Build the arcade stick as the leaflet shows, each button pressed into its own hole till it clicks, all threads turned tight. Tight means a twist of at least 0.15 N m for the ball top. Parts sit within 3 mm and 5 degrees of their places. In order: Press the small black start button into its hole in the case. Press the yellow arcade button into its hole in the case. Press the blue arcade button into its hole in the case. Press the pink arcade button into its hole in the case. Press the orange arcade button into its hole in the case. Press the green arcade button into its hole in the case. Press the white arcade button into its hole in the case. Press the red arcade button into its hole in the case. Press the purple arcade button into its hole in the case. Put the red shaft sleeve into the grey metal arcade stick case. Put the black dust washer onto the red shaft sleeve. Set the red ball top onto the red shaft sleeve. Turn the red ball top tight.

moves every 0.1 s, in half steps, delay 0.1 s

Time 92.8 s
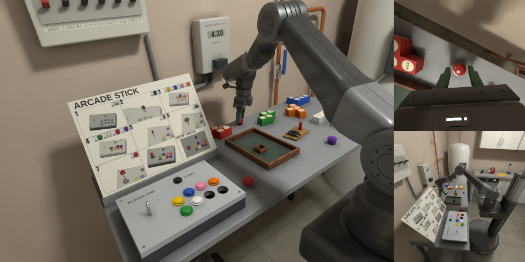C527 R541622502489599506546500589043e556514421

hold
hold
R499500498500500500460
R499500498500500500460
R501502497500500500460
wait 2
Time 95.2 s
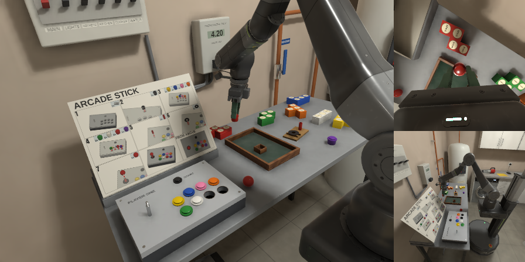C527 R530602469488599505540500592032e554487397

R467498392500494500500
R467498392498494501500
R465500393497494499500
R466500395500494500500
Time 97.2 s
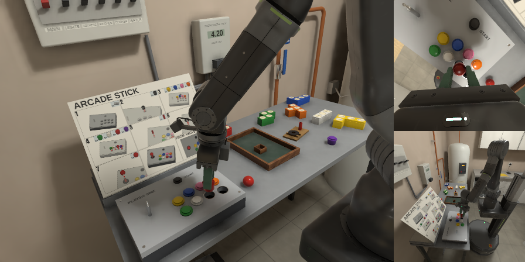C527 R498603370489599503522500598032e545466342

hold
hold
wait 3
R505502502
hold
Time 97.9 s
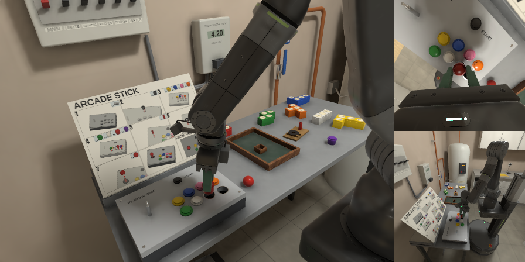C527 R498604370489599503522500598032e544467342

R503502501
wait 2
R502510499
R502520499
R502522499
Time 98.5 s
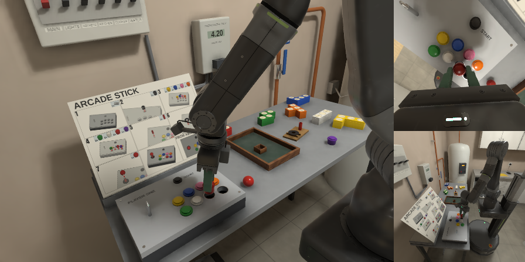C527 R499605370488599503522500598032e543468342

R502520499
R503522501
R503524501
R502516499498500494500
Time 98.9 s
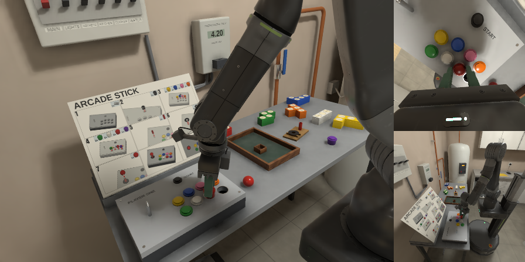C527 R499610370489599503522500598032e539470344

R502506499497500488500
R503502501498500484500
R503504501497500486500
R503510501499500492500
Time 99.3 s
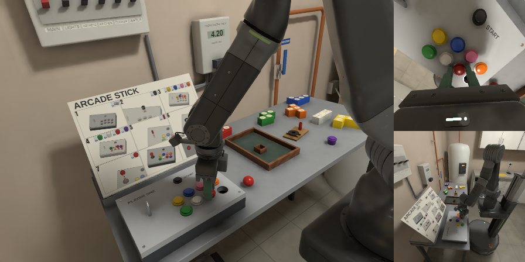C527 R499612370496600501522500598032e535472344

R503514501
R502514499
R503514501500500500500
R503506501
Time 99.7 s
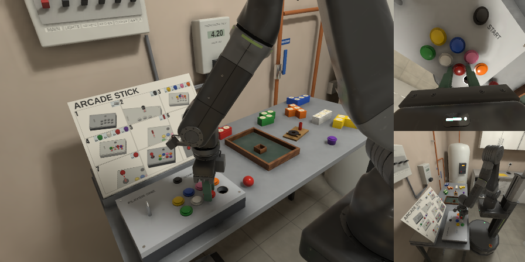C527 R499613370500600500522500598032e533473345

R503496501
R504494500
R504494500500500500500
hold
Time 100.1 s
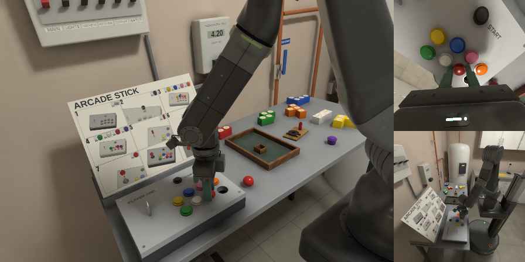C527 R499613370500600500521500598032e533473345

hold
R502500499
hold
hold
hold
R503500501500500500511
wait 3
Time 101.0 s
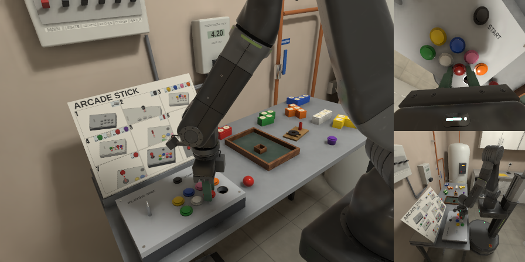C527 R499613370500600500521500598032e533473345

hold
R502502499
R504494500
R513474506
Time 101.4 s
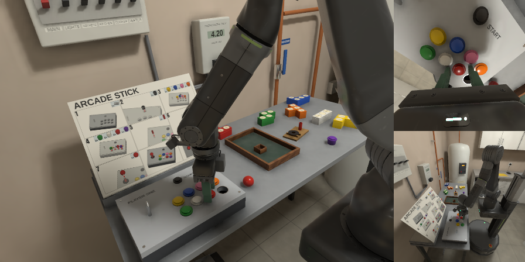C527 R499613370500600500521500598043e533473345

R528462515
R553468530
R574482543
R586494552
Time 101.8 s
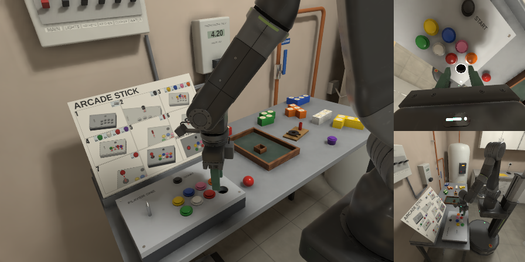C527 R507606375500600500521500598043e542468345

R592500556
R594502557500502500500
R594504557
R594504557
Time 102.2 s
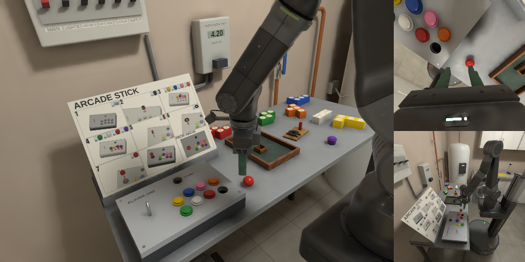C527 R526605387499600499522501597043e551466352

R594504555
R594504555502502499500
R594506557
R594506557
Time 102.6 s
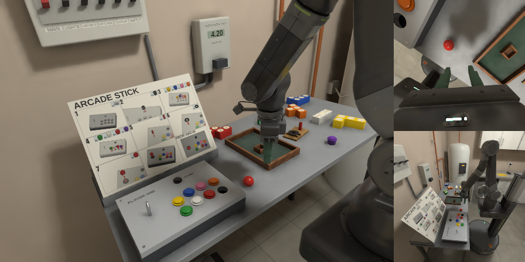C527 R547606399499600499523501597043e560465360

R592506557501502497500
R592504556
R592504557
R594506557
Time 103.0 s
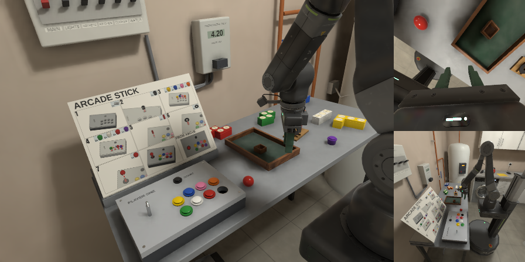C527 R564606410499600499524501597043e568466369

R594506557
R594504555501502497500
R592504556
R592504557
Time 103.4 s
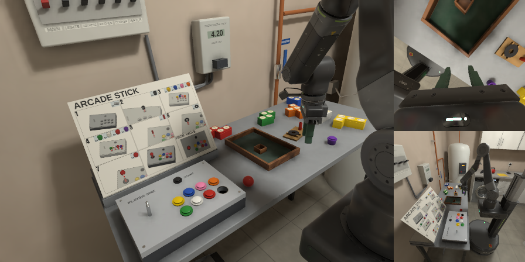C527 R587607424499600499525501597043e578468378

R592506557
R588508553502502499500
R582508549
R572512544
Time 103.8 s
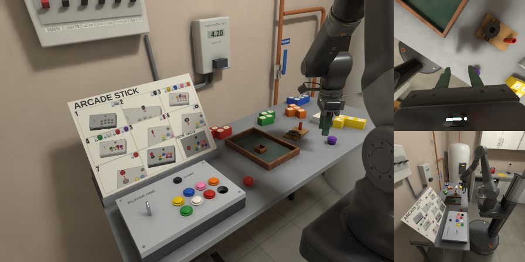C527 R604608435499600500526500597043e588473386

R560516536
R545522527
R531526518
R516528508
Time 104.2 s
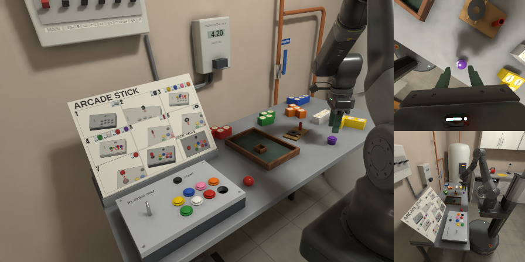C527 R618611443499600500526500597043e595478394

R505522502
hold
hold
R499500498
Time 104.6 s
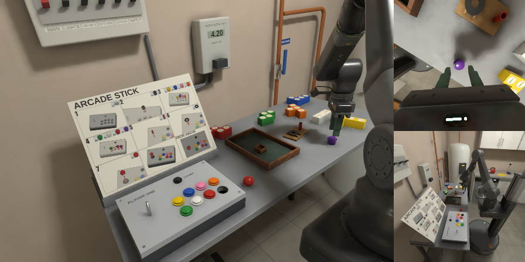C527 R620615444500600500526500597043e597481398

hold
hold
hold
R497500497
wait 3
R499514498
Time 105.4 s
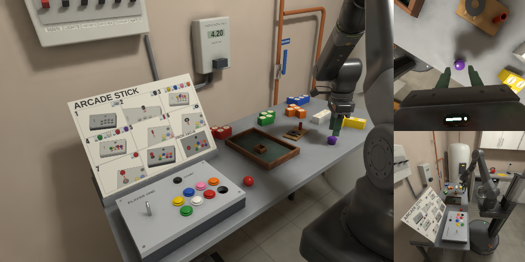C527 R620615444500600500526500597043e597481397

R498524496
R498528496
R498524496
R499518498
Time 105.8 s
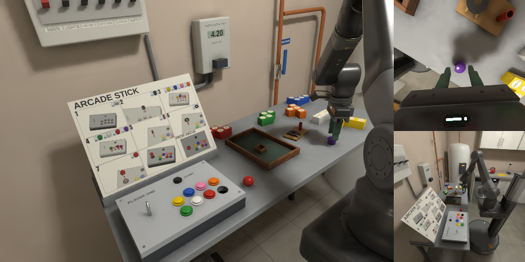C527 R619620444500600500526500597043e597483400

R499512498
R499508498
hold
R499502498
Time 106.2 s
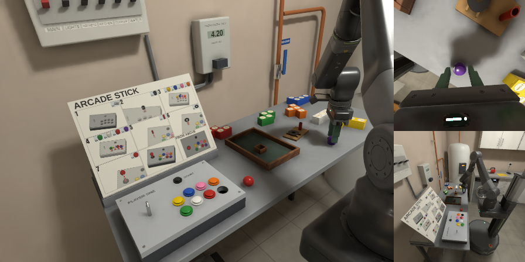C527 R619622444500600500526500597043e597484402

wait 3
R499500498500502500460
R499500498500502500460
R499500498500500500460
R499502498500498500461
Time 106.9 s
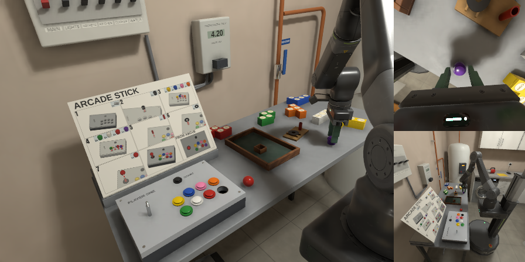C527 R619622444500600500527500596043e597485402

hold
hold
R499490498
R499468498
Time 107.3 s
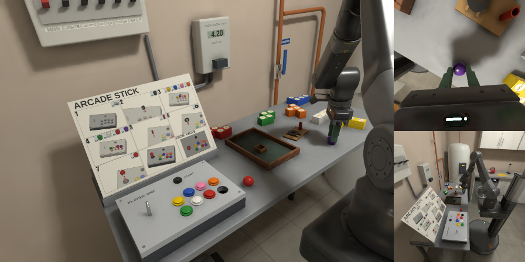C527 R619622444500600500526500597032e597485402

R493446492
R481430486
R459432473
R436446459
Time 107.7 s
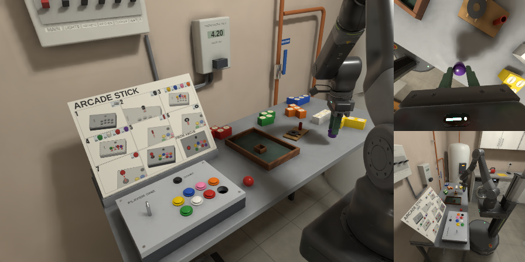C527 R618614443500600500526500597032e595478394

R421464448
R413480445
R410492444
R409498442
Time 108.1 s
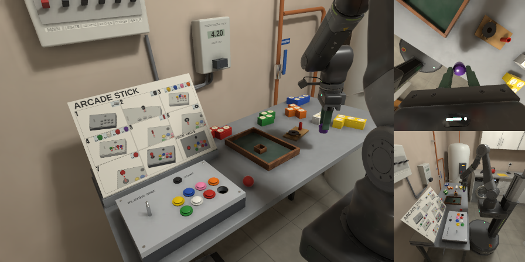C527 R602603433500600500526500597032e586469381

R409500442
R409500442
R409500442
R410500444
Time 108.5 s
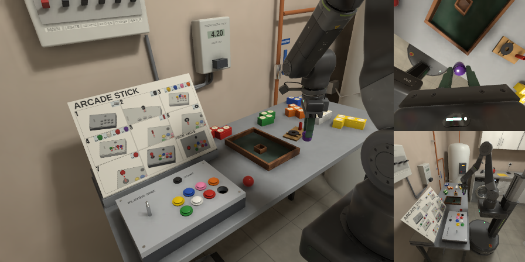C527 R582602421500600500526500597032e577466371

R410500444
R408500443
R408500444
R410500444
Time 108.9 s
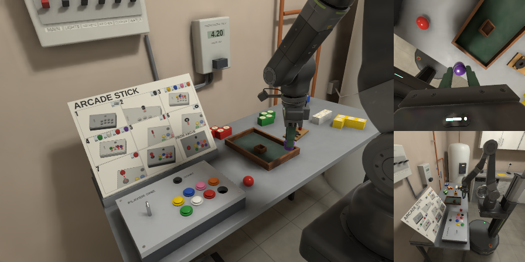C527 R562601408500600500526499597032e569463362

R410500444
R408500443
R408500444
R410500444
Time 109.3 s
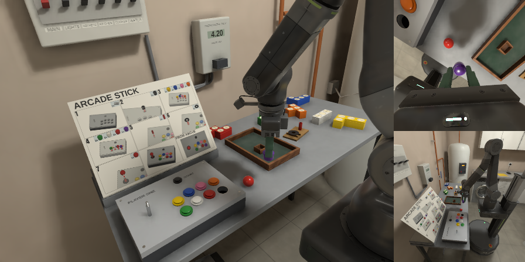C527 R543601396500600501526499597032e563463354

R411500445
R414502448
R420504453
R429504458
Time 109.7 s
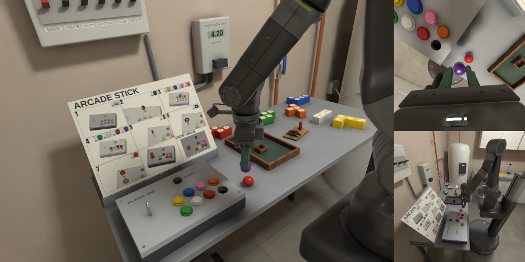C527 R524601384500600501526499597032e555464348

R440506464
R451510470
R466516479
R480520489
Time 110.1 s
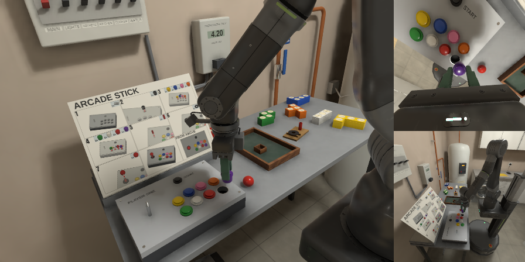C527 R510602376500600500526500597032e549465345

R493518494
hold
hold
hold
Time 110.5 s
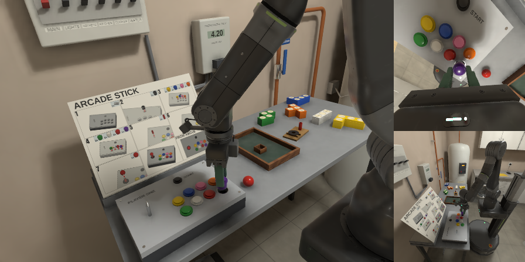C527 R507605374500600500526500597032e545467345

hold
hold
R503502501
hold
R503502501
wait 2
R503510501
R503520501
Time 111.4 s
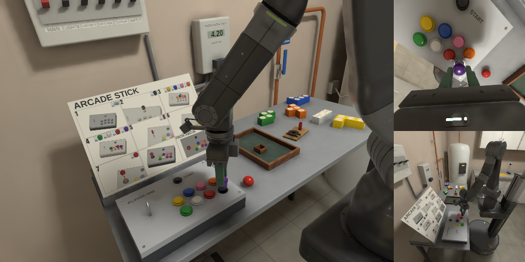C527 R508605374500600500526500597032e545467345

R502524499
R502522499
R502522499
R503522501
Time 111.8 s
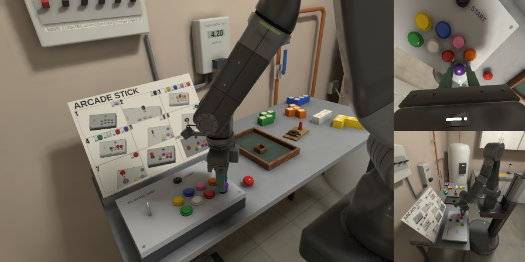C527 R508610374500600500526500597032e541469346

R500522500
R502520499
R502516499
hold
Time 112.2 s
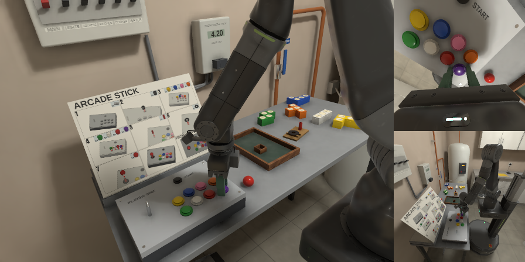C527 R508613374500600500526500597032e537471348

R502506499
R502496499
R502494499
hold
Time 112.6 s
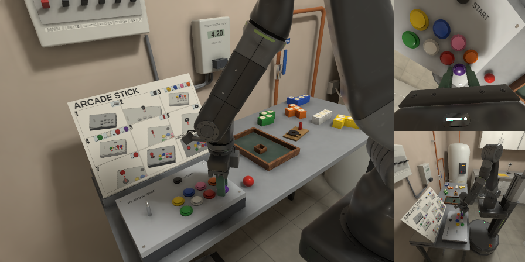C527 R508613374500600500526500597032e537471348

hold
R502500499
hold
hold
hold
R502502499
hold
hold
hold
R502502499500500500511
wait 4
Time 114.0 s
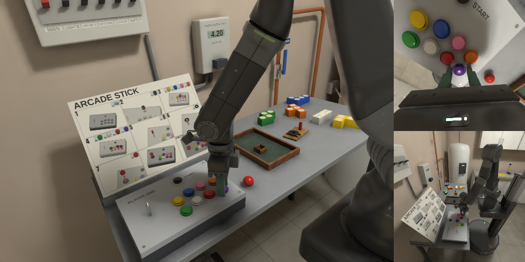C527 R508613374500600500526500597043e537471348

hold
R503496501
R507476508
R519460520500502500500
R541466542
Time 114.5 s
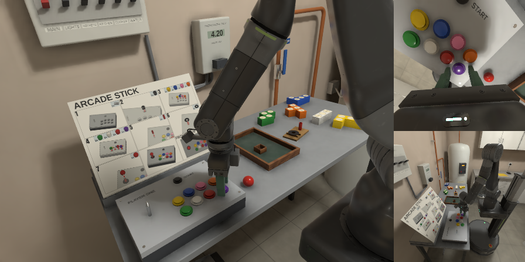C527 R508611375500600500526500597043e539470347

R559480560500504500500
R571492573500506500500
R577500579500508500500
R578502581501508497500
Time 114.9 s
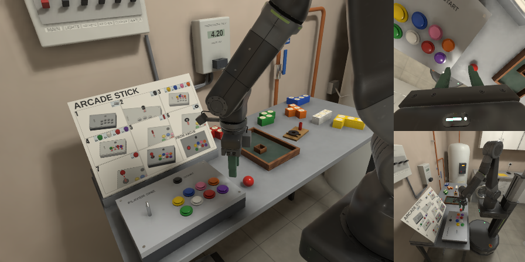C527 R519605387499600500529500596043e549467352

R578504581501510497500
R578504581502510499500
R578506581502508499500
R578506581502508499500
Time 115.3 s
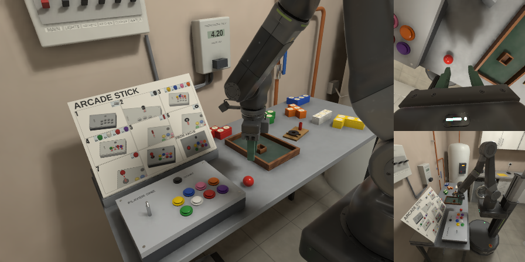C527 R536605405499600500535501594043e555467363

R579506582502510499500
R579504582501510497500
R578504581501508497500
R578504581502508499500
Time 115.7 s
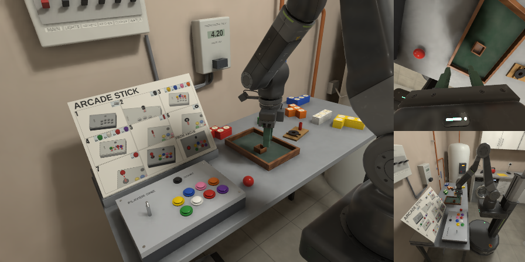C527 R553606422500600500542501591043e562470374

R578504581500510500500
R576506581500510500500
R578506581501508497500
R577504579501508497500
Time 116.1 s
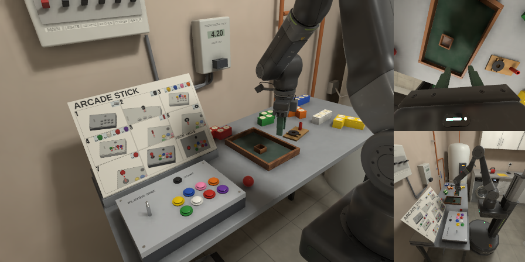C527 R570607440499600499548501588043e570474386

R575504579502510499500
R572504577502510499500
R570506571502508499500
R562506561501508497500
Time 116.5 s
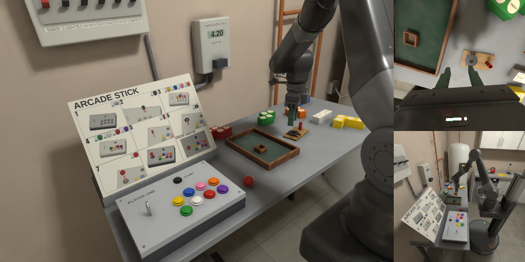C527 R586607458499600500554501584043e578480397

R552508554501510497500
R542510545
R533514534500504500500
R521518520
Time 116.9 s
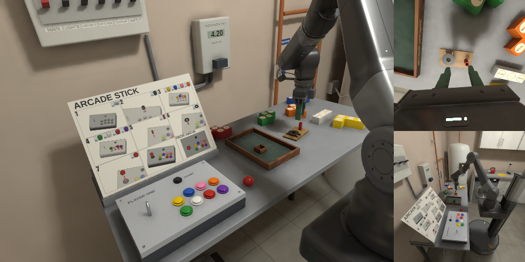C527 R598609470500600500558500581043e584487405

R510520509
R503512501
hold
hold
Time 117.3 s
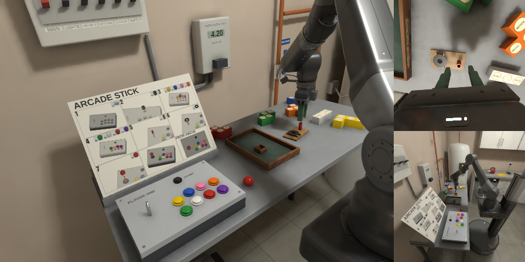C527 R601612474500600499559500581043e586490409

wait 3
R498500496
hold
R498500496
hold
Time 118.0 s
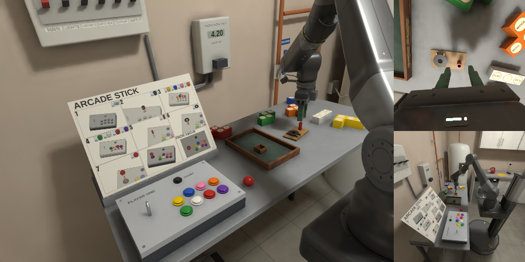C527 R601612473500600500559500581043e586490408

hold
R499502498
R499514498
R499528498
R499532498
R498530496
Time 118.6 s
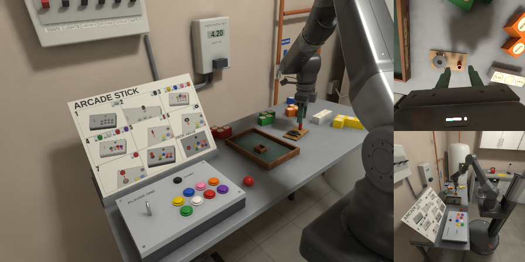C527 R601615473500600500559500581043e586491410

R498522496
R499514498
R501508497
R501504497
